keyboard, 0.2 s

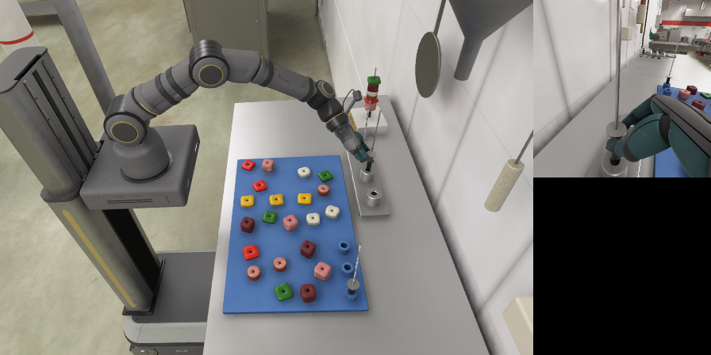R 231 696 746, 66 74 -6, -7 -2 -100, 2, tips 14 29 104, 13 50 105, 6 37 55. Base. Camera 794, -5 71 70, 100 7 0

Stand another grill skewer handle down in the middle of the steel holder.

> f11 x2
